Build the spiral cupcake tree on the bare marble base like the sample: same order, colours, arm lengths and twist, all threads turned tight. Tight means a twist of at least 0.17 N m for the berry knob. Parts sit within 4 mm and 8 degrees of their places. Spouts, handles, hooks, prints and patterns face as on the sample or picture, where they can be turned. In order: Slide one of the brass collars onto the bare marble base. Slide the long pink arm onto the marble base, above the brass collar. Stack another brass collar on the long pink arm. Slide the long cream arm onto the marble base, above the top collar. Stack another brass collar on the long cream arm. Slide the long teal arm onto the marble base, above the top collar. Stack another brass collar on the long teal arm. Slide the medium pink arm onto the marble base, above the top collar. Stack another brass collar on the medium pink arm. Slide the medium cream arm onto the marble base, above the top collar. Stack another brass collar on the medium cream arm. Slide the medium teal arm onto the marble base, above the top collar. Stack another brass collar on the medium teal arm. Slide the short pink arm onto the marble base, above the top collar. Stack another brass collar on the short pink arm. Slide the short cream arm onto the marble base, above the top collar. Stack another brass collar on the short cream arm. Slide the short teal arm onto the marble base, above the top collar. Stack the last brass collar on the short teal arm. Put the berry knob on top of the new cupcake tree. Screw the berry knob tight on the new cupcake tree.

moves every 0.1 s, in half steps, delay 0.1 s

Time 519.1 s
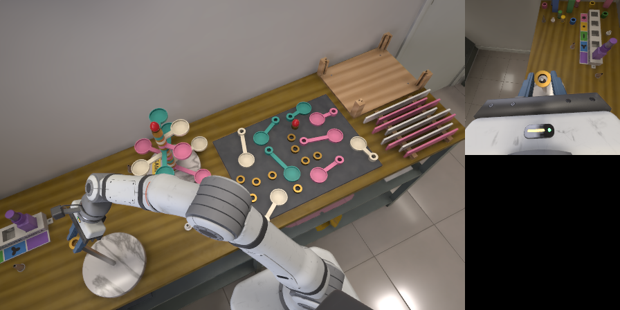C561 R375724302444571457440501580033e484637298

R500512500
R500512500
R501512499
R501512499
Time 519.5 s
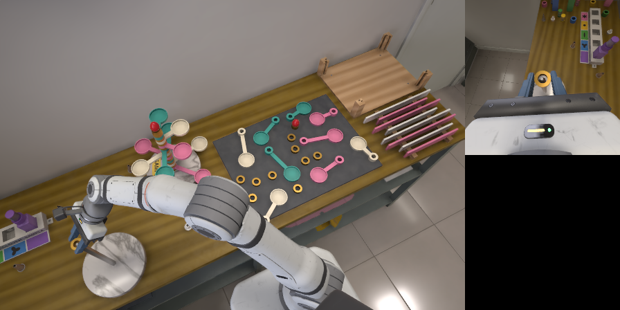C561 R375726302444571457440501580033e484638299

R500512500
R500512500
R500508500
hold
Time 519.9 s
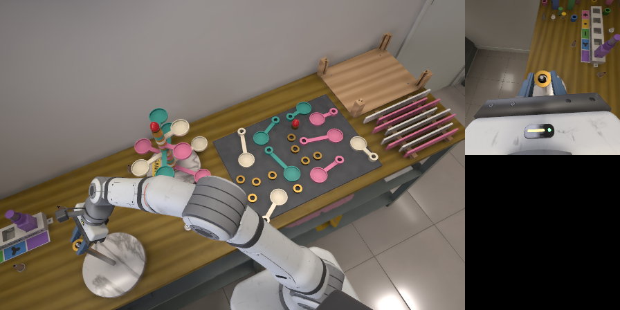C561 R375729302444571457440501580033e483639299

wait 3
R500518500
R500540500
R500566500
R500580500
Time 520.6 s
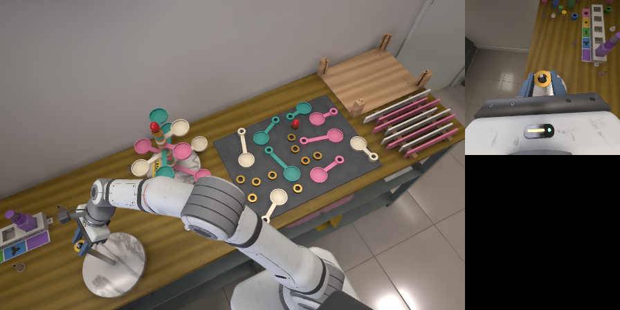C561 R376731302444571457440501580033e481640300

R500588500
R500590500
R500590500
R500592500
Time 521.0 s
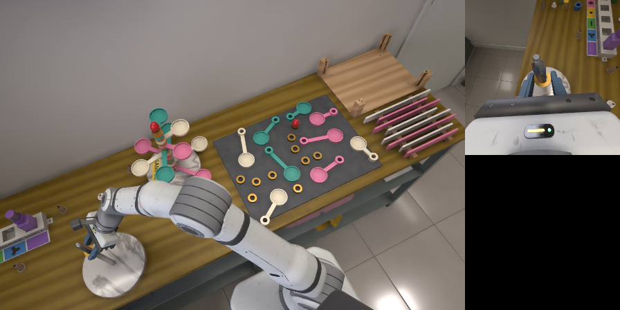C561 R375749302444570457440501580033e474647302

R501590501
R501590501
R501590501
R500590500
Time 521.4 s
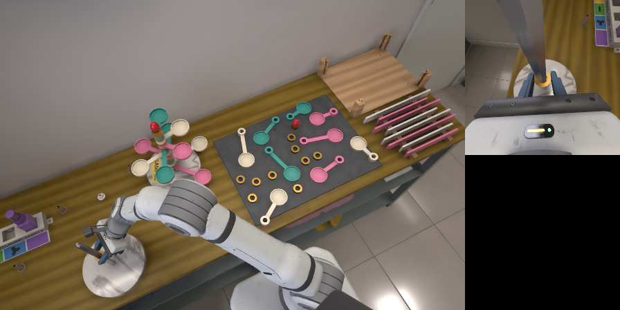C561 R375765302444571457440501580033e466656305

R500588500
R500582500
R500566500
R500548500
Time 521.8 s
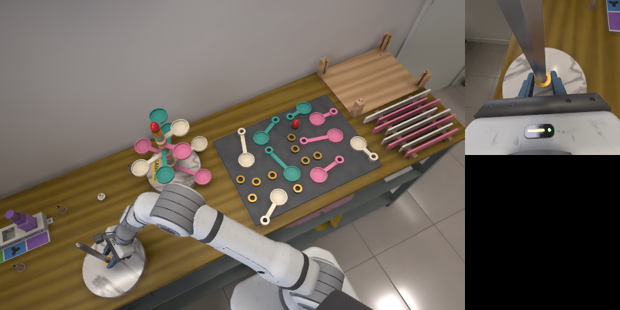C561 R375785302444571457440501580033e459668308

R500530500
R500518500
hold
hold
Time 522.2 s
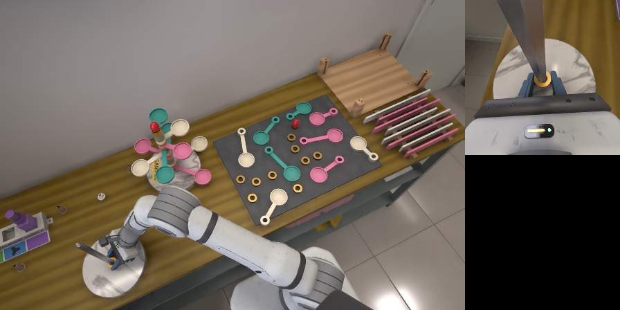C561 R375792302444570457440501580033e456673309

R500500500
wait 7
R500500500500500500512
hold
hold
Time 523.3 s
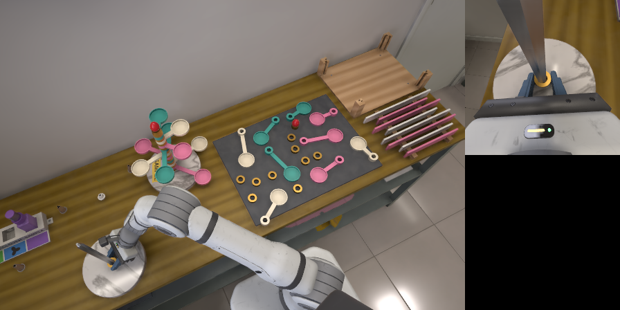C561 R375792302444570457440501580035e456673309

hold
hold
hold
R515490511
R531480522
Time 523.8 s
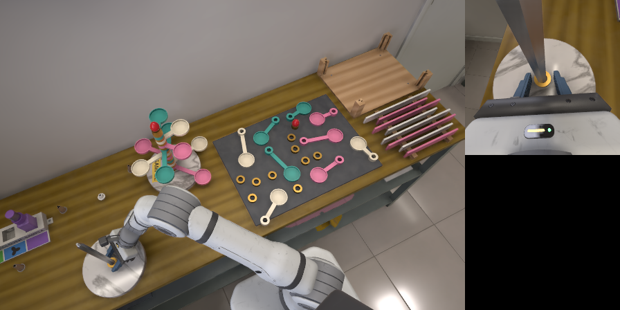C561 R375792302444570457440501580045e456673309

R547466534
R556460539501502499503
R568452544501504499500
R582446547503506497500
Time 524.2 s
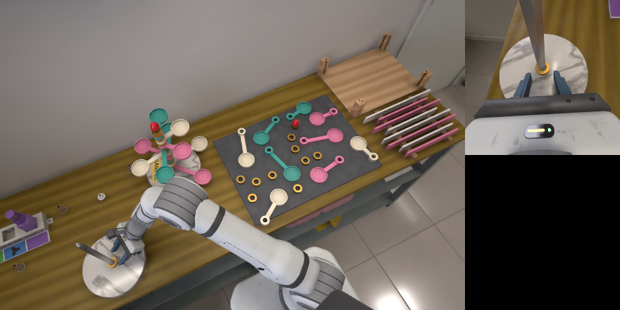C561 R382788307444570457440501580045e462666313

R593444549504508496500
R596446549504510496500
R597450547503512494500
R597454547503514494500
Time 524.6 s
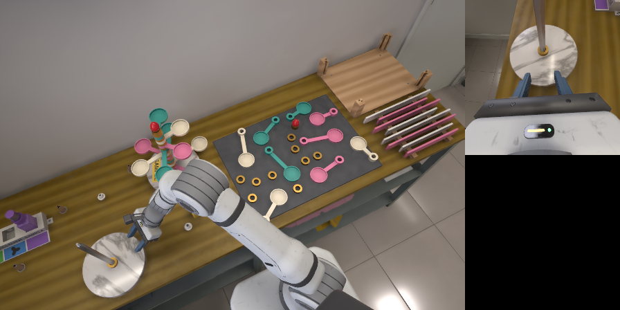C561 R401776318443573462445500583048e474653316

R599456548504514493500
R600458550504514493500
R601460553503514494500
R601464555501516496500
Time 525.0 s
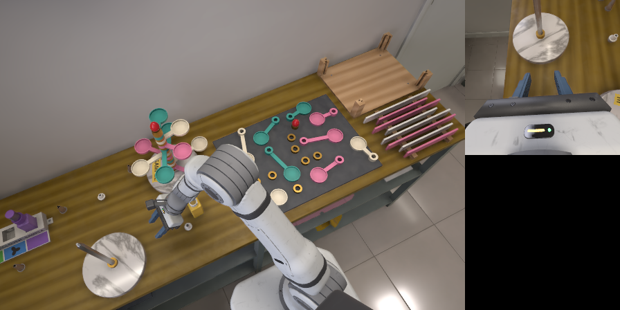C561 R420767327442576469453500588048e490641317

R600470560501516496500
R600474563500514497500
R599480567501514499500
R597484571500514500500
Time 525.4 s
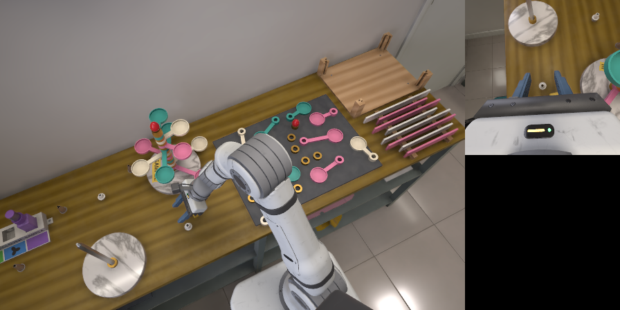C561 R440760339441577476463501593048e504634318

R595490574500512500500
R593496576499512501500
R592502577500512503500
R592504577499512504500
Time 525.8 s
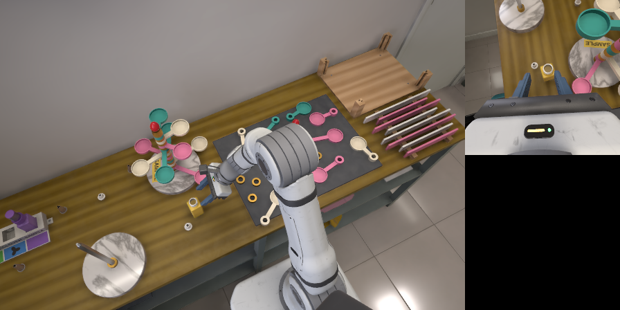C561 R459758353438576481471500596048e516633323

R591508576499510504500
R589512577499510501500
R591514576499510501500
R591514576500510503500
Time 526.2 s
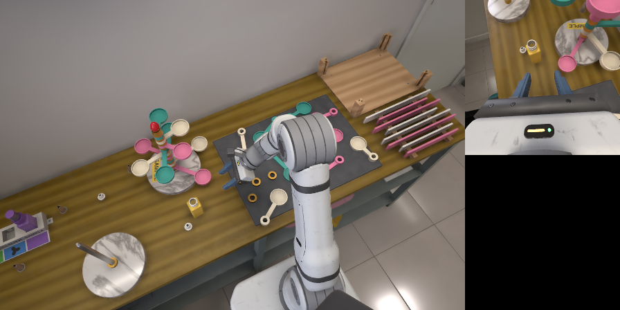C561 R475759366435574485477500597048e526635331

R592516574500510503500
R592518574500510503500
R593520573500510503500
R595520571500510503500
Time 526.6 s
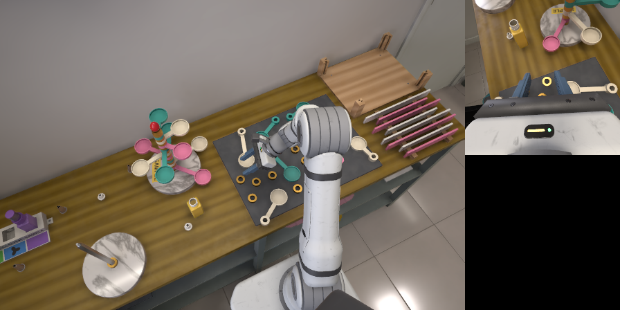C561 R495762383432573489485501599048e537641340

R595520571501510501500
R593520570500508500500
R594522568500508500500
R594524568499510501500
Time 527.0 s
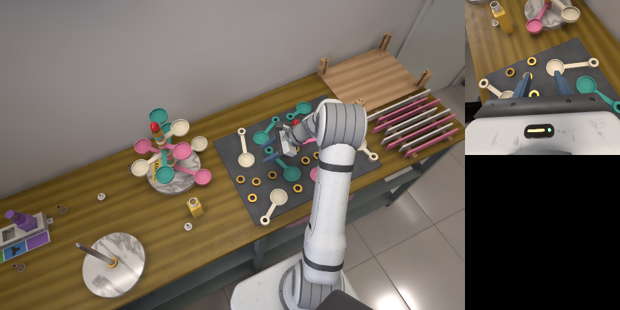C561 R514766398431572494491500600048e548649348

R594524568500510503500
R594526568501510501500
R596528567501508501500
R594532566500508500500
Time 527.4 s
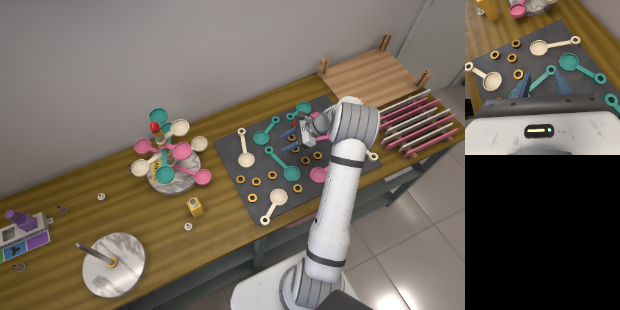C561 R533771412429571498497501600048e560659355

R588536563500508500500
R578540557500508500500
R554542538
R529542521
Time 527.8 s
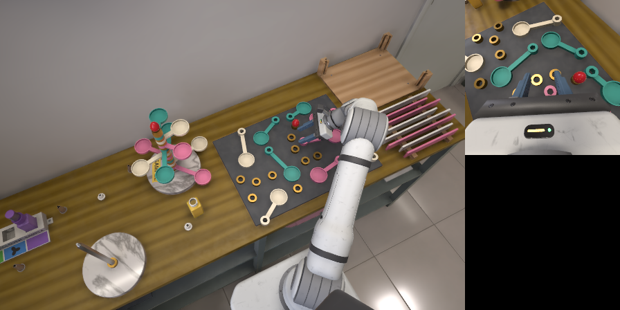C561 R551778424429570501503501600048e570672360

R509532505501502499500
R501522501
hold
hold
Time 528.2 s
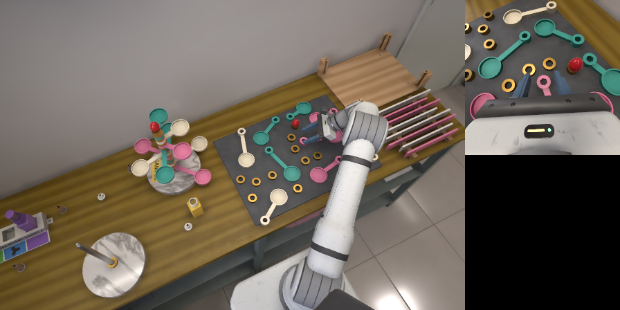C561 R554785427429570502504501600048e573679363

R500500500
hold
hold
R500514500
R497528500
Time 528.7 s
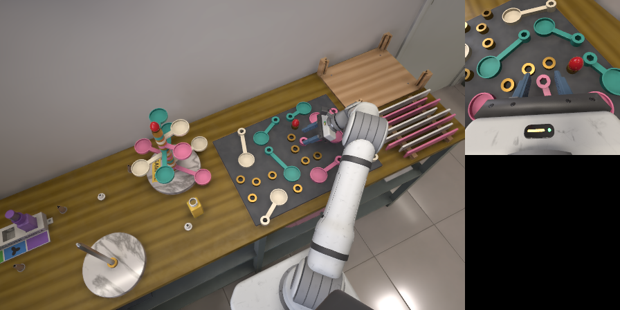C561 R555786427429571502504501600048e573679363

R497538500
R500536500
R501526499
R501518499
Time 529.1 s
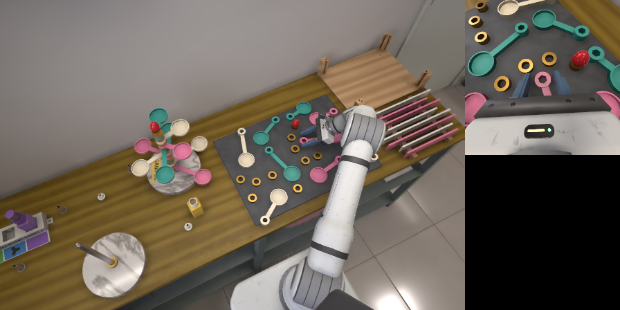C561 R554793427429570502504501600048e573684365

hold
hold
R500500500
R500500500500500500481
hold
